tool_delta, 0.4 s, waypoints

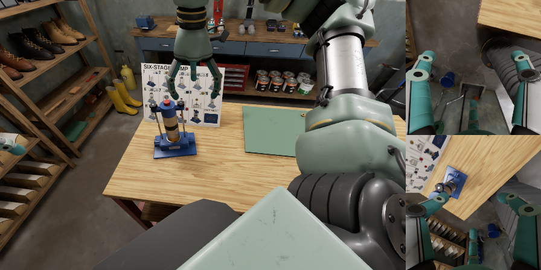R -23 253 403, 0 100 1, 7 1 -100, 100, tips 0 -58 147, 50 29 147, -50 29 147. L -412 246 137, 0 100 0, 82 0 57, 142, tips 0 82 147, 71 -41 147, -71 -41 147. Base. Head -35 48. Camera 641, 0 74 67, 100 0 0

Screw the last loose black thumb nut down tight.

R503505498499500492501t500500500i500500500m499501500 L500500500500500500500 B500500500
